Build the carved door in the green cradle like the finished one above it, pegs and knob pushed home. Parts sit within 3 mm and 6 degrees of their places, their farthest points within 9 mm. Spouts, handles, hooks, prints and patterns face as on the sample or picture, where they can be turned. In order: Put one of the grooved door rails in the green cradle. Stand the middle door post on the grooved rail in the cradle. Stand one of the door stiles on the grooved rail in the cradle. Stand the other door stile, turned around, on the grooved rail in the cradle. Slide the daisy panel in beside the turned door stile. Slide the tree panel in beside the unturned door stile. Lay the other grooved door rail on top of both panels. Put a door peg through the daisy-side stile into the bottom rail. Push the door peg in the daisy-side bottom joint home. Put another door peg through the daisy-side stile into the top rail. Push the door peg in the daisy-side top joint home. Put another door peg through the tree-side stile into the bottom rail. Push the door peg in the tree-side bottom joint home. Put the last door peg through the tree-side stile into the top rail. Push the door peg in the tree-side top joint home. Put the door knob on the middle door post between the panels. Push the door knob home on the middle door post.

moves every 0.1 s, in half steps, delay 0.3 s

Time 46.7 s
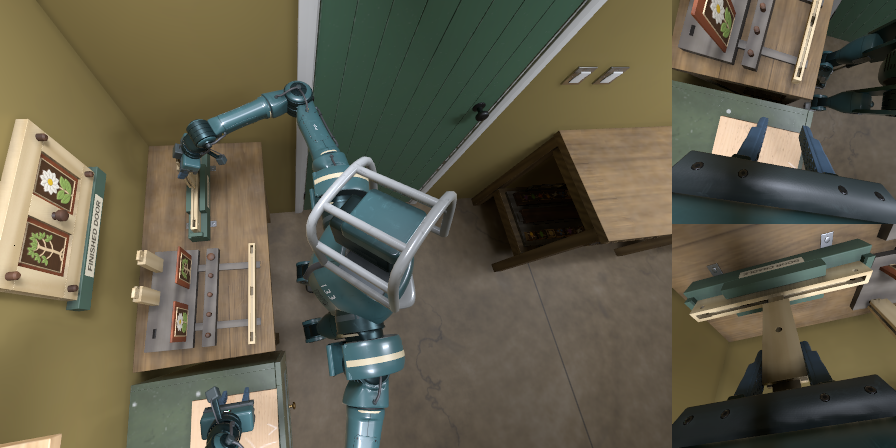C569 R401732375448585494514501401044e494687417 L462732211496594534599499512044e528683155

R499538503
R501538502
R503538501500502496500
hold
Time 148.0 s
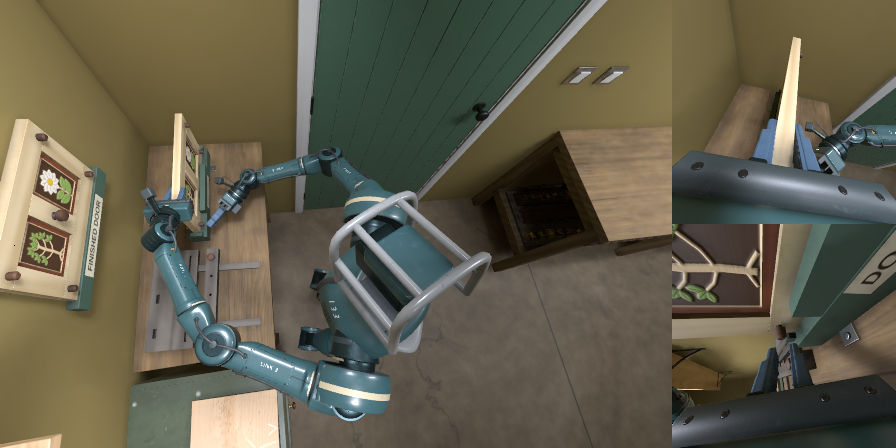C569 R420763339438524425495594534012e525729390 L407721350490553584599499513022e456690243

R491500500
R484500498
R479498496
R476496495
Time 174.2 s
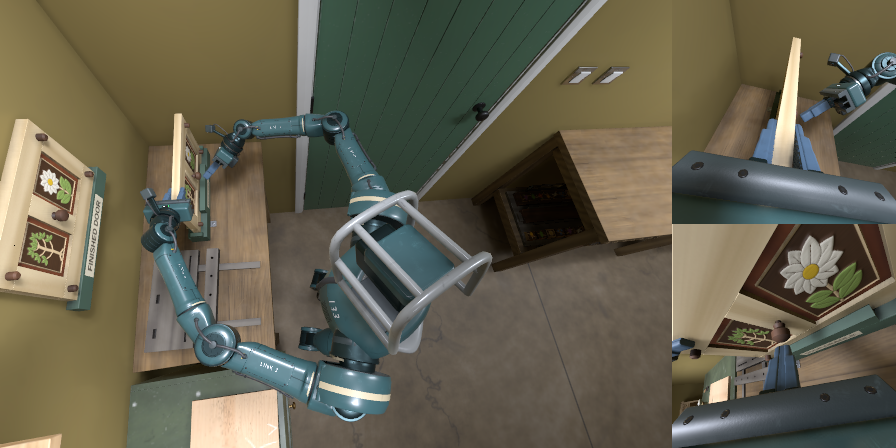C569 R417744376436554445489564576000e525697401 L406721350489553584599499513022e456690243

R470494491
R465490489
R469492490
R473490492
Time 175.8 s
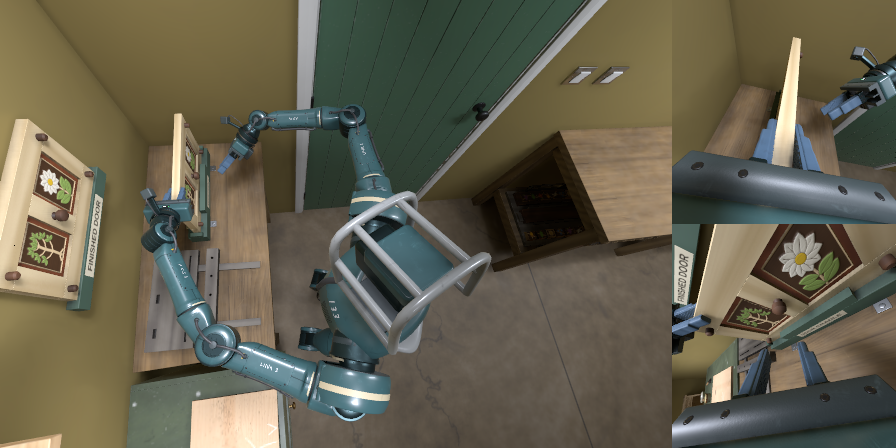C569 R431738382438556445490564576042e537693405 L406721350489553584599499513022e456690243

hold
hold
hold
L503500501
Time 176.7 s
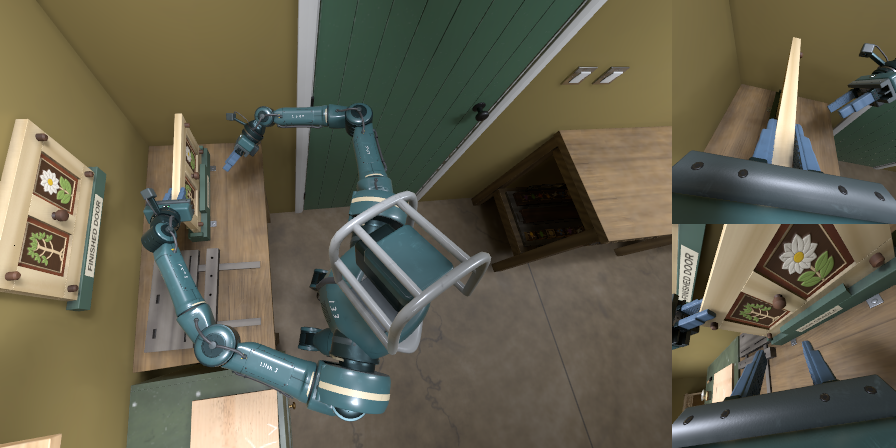C569 R435737384438556445490564576050e542692406 L407721350490553584599499513022e456690243

hold
L501500502500502500516
hold
hold
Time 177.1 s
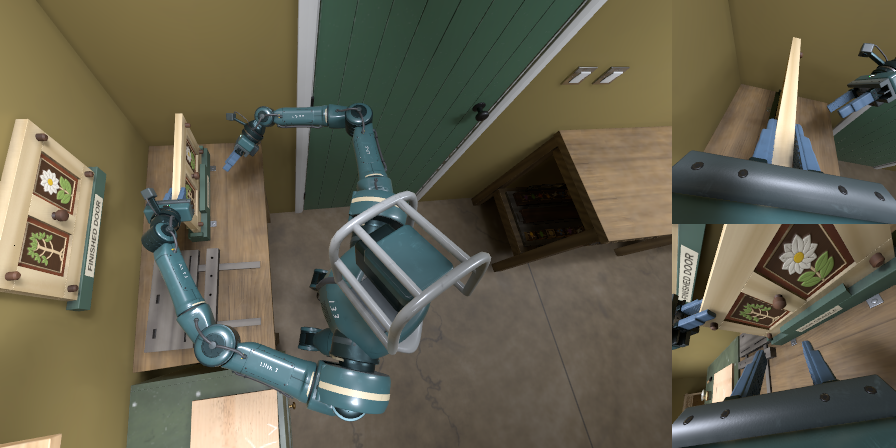C569 R435737384438556445490564576050e542692406 L407721351490553584599499513022e456690243

hold
L501500497500500500522
L500494489500498500500
L498486475
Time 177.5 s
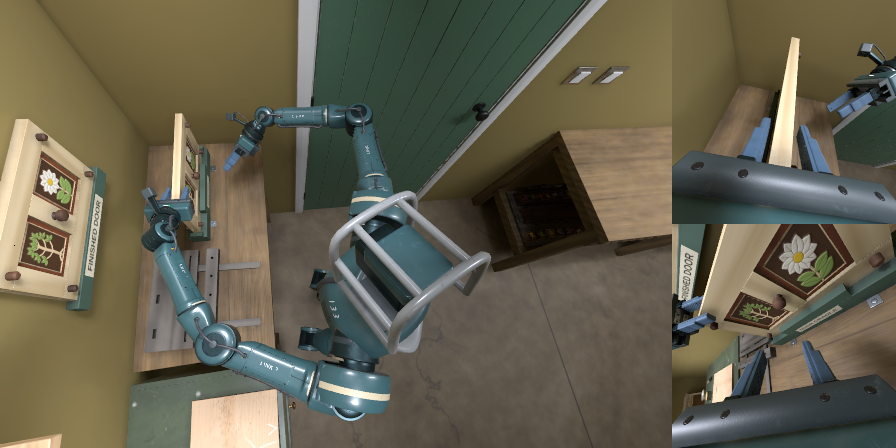C569 R435737384438556445490564576050e542692406 L407721351490553584599499512038e456690243

L504474455
L513464440e482464420
R500500500 L521456429e487452407
L531452427
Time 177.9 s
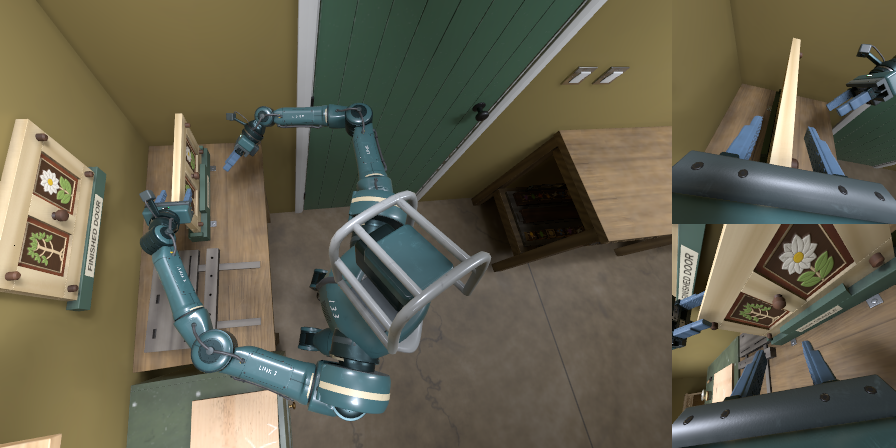C569 R435737384438556445490564576050e542692406 L407719347489553584599500513060e455689240

L537456431
L539460441
L533472457
L521482473
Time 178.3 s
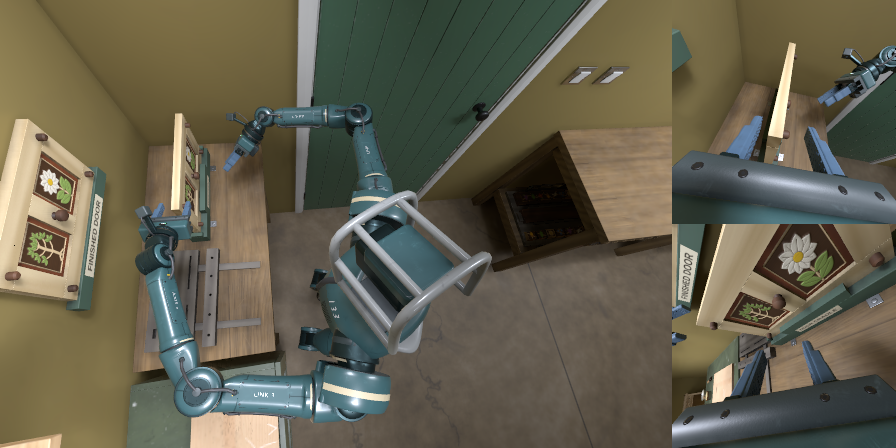C569 R435737384438556445490564576050e542692406 L412709333489552584599500513060e452680222

L508492488
L503498497500500500500
hold
hold
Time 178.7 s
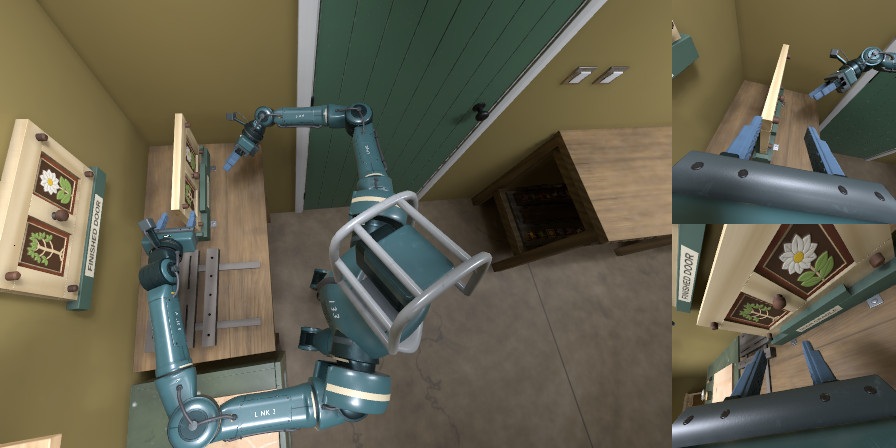C569 R435737384438556445490564576050e542692406 L417704325489552584599501513060e453674210

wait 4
L501498502
hold
hold
hold
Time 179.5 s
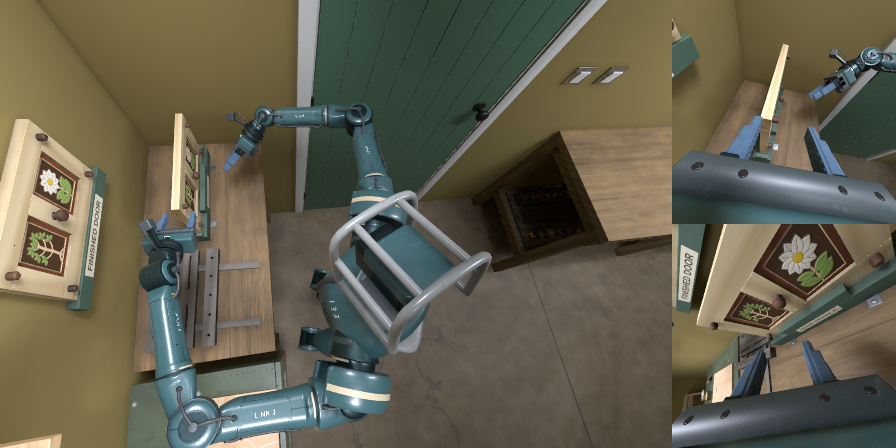C569 R435737384438556445490564576050e542692406 L418704325489552584599501513060e453673209

hold
hold
hold
hold
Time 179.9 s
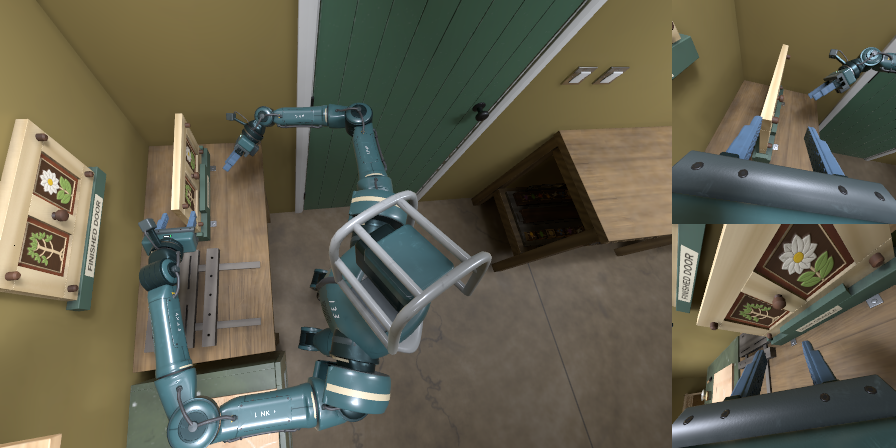C569 R435737384438556445490564576050e542692406 L418703325489552584599501513060e453673209

hold
hold
hold
hold
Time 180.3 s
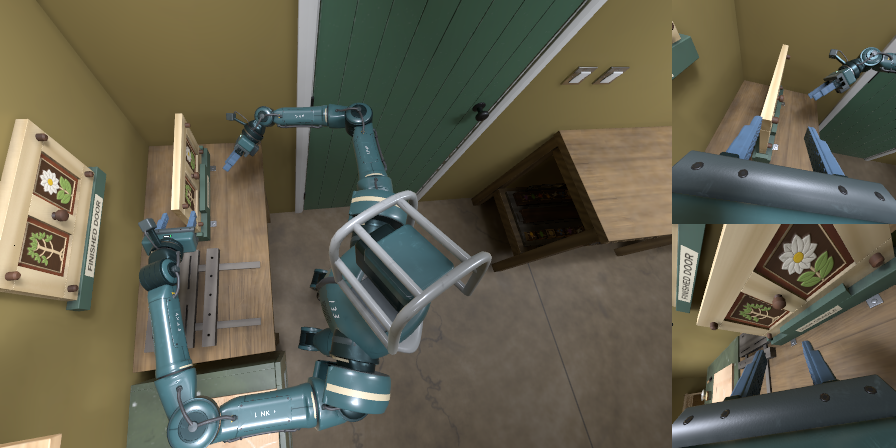C569 R435737384438556445490564576050e542692406 L418703325489552584599501513060e453673209

done
